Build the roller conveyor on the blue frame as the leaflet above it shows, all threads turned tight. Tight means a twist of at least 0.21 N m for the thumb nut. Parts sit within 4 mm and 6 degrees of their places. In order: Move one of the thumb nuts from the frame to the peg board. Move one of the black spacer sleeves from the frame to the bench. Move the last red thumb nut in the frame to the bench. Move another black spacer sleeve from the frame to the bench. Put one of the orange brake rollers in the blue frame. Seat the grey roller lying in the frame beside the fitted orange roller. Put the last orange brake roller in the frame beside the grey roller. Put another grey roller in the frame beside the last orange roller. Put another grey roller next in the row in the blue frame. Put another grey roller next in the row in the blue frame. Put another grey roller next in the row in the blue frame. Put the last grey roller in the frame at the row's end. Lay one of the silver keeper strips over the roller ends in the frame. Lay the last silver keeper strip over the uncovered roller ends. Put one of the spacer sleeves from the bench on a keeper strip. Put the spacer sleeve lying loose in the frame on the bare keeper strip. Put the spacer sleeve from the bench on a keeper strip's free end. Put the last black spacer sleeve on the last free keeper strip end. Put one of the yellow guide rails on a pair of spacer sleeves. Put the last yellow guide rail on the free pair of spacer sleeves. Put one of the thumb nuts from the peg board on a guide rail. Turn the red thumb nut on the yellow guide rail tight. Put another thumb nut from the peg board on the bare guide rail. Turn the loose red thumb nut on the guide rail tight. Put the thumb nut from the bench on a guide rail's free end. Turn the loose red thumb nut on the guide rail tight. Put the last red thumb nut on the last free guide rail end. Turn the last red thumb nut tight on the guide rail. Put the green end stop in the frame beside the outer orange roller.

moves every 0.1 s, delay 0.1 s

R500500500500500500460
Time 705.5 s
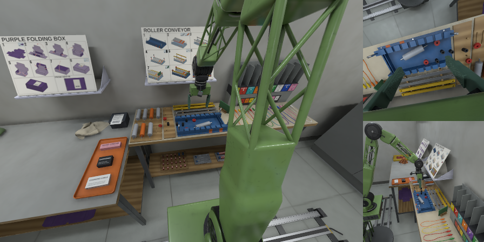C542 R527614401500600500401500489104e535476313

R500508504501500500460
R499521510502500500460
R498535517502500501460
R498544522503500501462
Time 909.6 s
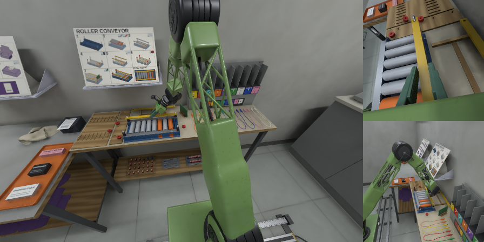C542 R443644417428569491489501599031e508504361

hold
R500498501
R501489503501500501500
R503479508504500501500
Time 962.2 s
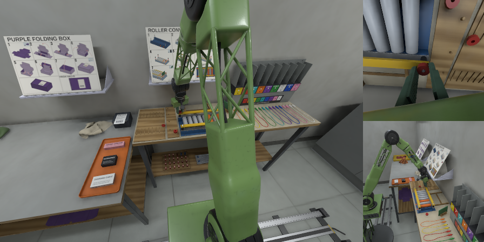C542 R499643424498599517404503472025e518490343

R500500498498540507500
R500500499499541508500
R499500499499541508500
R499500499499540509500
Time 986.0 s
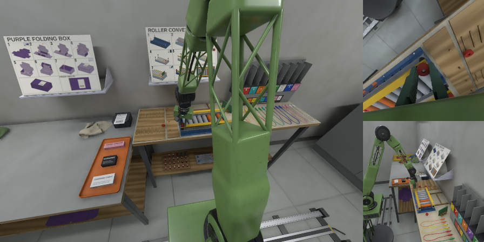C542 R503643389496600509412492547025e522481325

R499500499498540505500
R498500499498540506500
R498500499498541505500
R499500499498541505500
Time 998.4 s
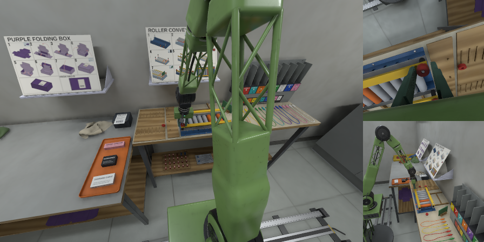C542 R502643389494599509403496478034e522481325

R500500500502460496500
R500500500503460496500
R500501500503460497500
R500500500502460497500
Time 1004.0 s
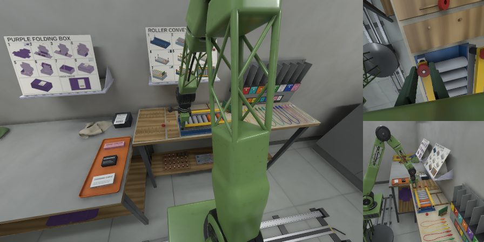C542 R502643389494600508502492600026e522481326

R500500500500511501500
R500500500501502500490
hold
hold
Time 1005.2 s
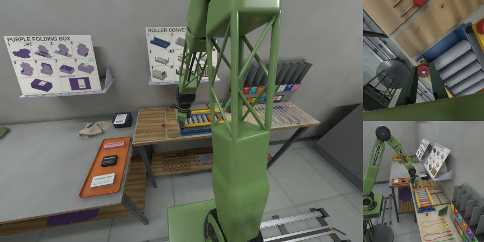C542 R502643389494599508541495591025e522481326

hold
hold
hold
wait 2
R500500499500518502500
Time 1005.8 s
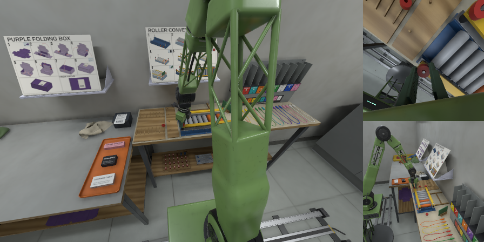C542 R502643389495600508549495587025e521481326

R500500499499535504500
R500500499498534504500
R500500499498519502500
hold
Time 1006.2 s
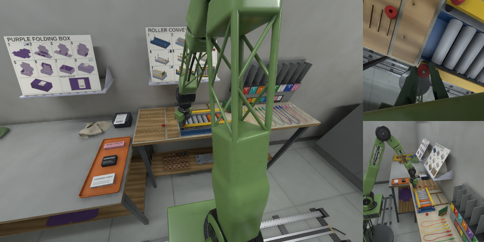C542 R502643389494599509577499564026e522481326

R500500499500503500500
hold
hold
hold
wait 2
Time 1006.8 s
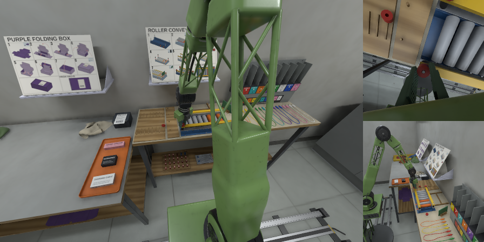C542 R502643389494599509579499562026e522481326

R500500499500501500510
hold
hold
hold
R501495500
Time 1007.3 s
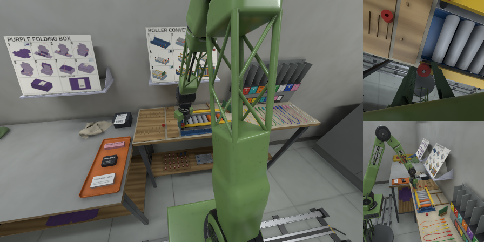C542 R502643389494599509579499561036e522481325

R502486500500498500500
R505484502500494499500
R510490505500488499500
R513497508499484499500
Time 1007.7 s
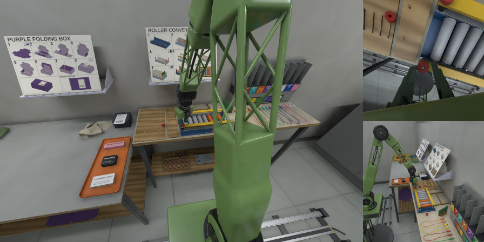C542 R505638390494599508573499568036e524479321

R514499508499482499500
R513500508500482499500
R514501508500482498500
R515500508500482498500
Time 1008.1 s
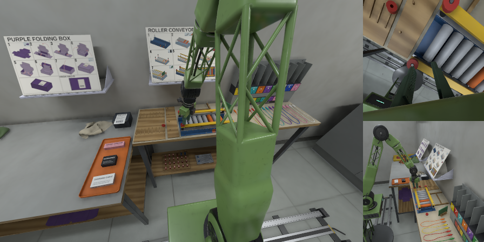C542 R510638392494600506555498583036e527480324

R514501508500482499500
R514500507500483499500
R512500507500484498500
R510500507500487499500
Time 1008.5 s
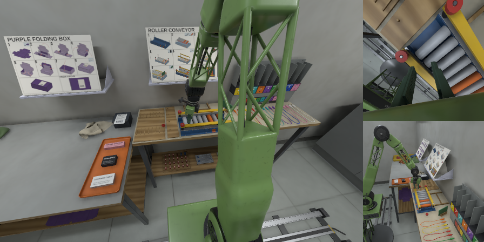C542 R516638395494600504531498595036e530481326

R509500505500489499500
R507500504500492499500
R504500502500495499500
R502500501500497500500
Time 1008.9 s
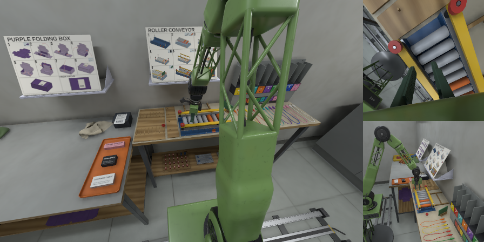C542 R519638398495600504517497599036e531481328

R501500501
hold
hold
hold
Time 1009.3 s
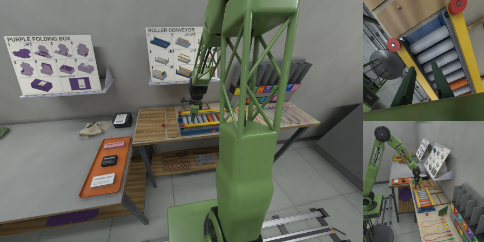C542 R520638398495600503515497599036e532481328

hold
B500499500
B500492500
B500479500
B499464500
B499453500
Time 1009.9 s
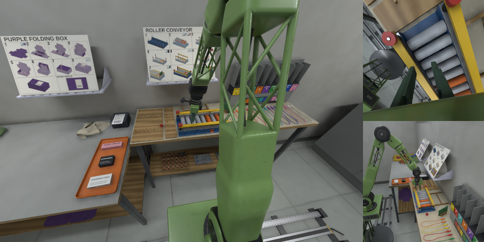C542 R520638398495600503515497599036e532481328

B500447500
B500447500
B500451500
B500461500
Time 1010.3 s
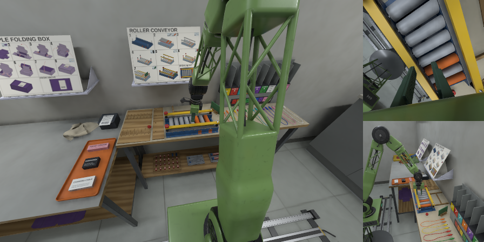C542 R520638398495600503515497599036e531481328

B500475500
B500490500
hold
hold
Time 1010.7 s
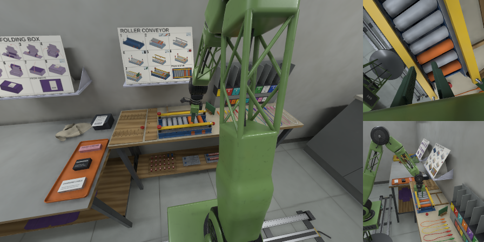C542 R520638398495600503515497599036e532481328

hold
hold
hold
R508501503500496500503
R518503506500491499503
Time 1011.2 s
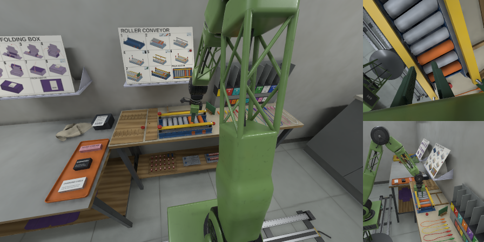C542 R520638398495600503514497599036e532482328

R526505509500487499500
R531506510500485499500
R534506511500483499500
R534506512500483498500
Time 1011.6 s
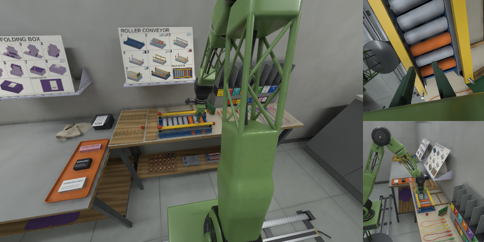C542 R532640401496600502494497600039e538484333

R534505512500483498500
R535506512499483498500
R534507511500483498500
R532509511500483498500
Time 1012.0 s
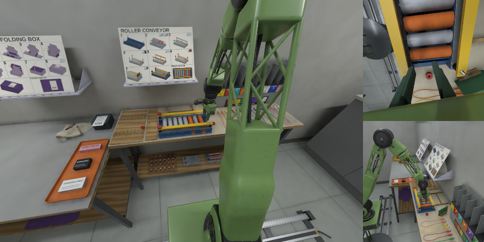C542 R547643406497600501468499595039e546486338

R528509509500485498500
R524511509500487499500
R518511506500489499500
R513511504500491499500
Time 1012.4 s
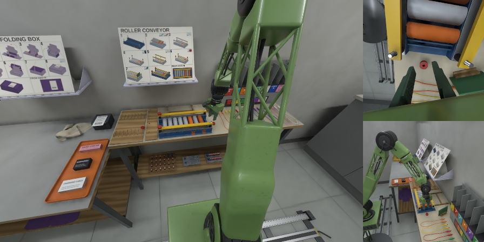C542 R559647410499600500448499586039e552490344

R508509503500493499500
R505506501500496499500
R502503500
hold
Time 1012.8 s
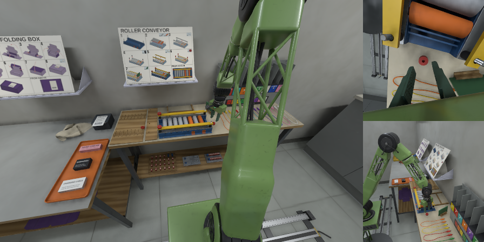C542 R562650410500600500441500581039e553491346

R500500500500500500500
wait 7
R499500500
hold
R499500500
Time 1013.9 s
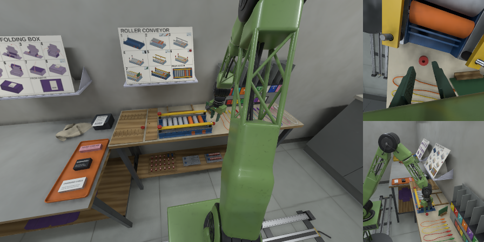C542 R562651410500600500441500581039e553491346

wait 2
R500510500
R499520499
R499525500
R500522500
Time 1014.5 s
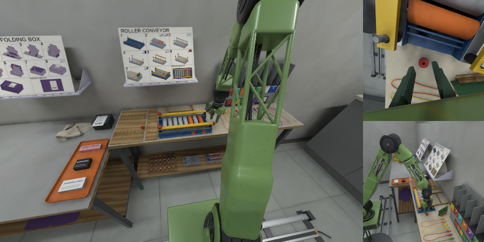C542 R562656410500600500441500581039e553495352

R500516500
R500511500
hold
hold
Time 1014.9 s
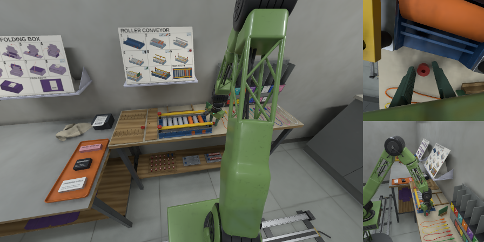C542 R562662410500600500441500581039e554497356

hold
R500500500500500501479
hold
hold
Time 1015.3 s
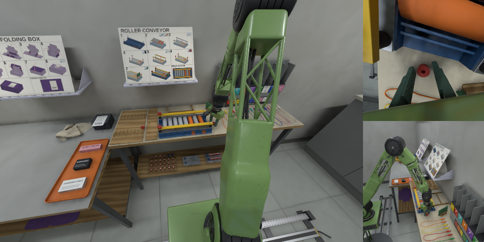C542 R562662410499600500441500581037e554497356

hold
hold
hold
R500498500500499500500
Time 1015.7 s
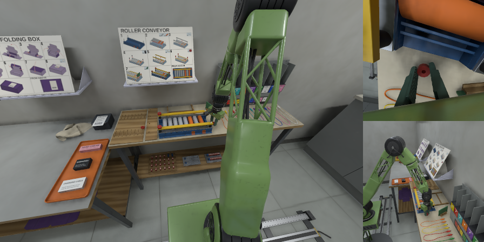C542 R562662410499600500441500581026e554497356

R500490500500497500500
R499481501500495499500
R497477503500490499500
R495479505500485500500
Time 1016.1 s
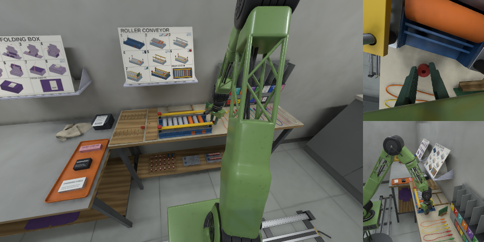C542 R561657411500600500436500577026e553494351

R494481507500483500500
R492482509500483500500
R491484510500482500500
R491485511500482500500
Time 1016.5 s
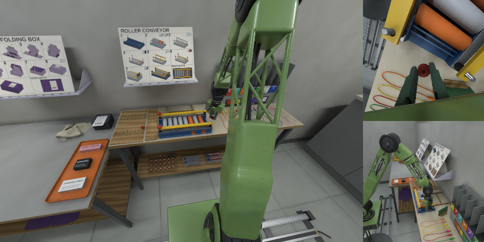C542 R559649414500600500419500558026e550491347

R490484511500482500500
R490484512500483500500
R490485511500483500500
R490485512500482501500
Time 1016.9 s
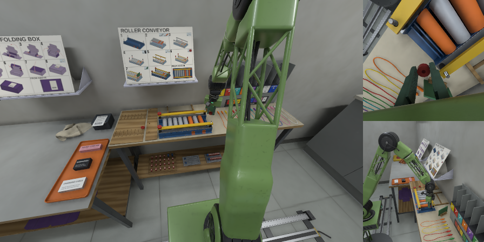C542 R554642419500600500406500535027e547490345

R489485512500482501500
R489485512500483500500
R490487511500484500500
R492488510500485500500
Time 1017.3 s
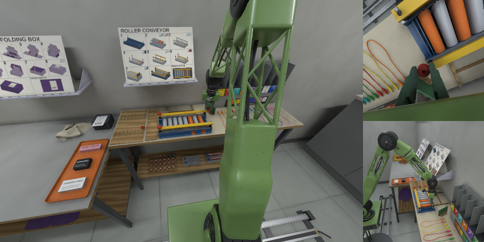C542 R550635425500600500400500506026e545489344

R493490508501488500500
R494492506501491500500
R496494504500493500500
R498496503500496500500
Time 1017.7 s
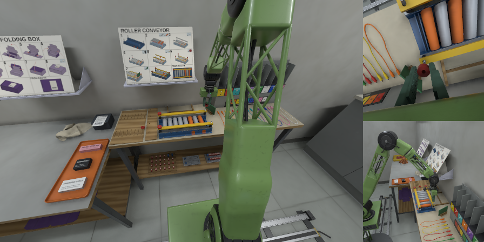C542 R547631428500600501400500492026e544489343

R499498502500498500500
hold
hold
hold
